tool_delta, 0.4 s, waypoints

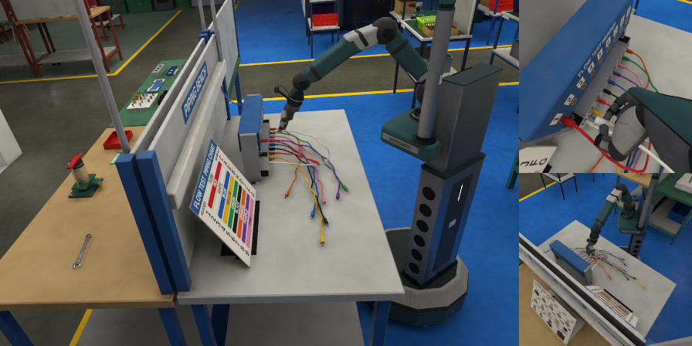R 17 773 1450, -42 69 -59, -3 64 77, 1, tips 18 35 106, 19 58 108, 6 45 63. Base. Camera 964, -5 55 83, 100 9 0

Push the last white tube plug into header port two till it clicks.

R504521518499501501499t501509495i502491495m500500499 B500500500
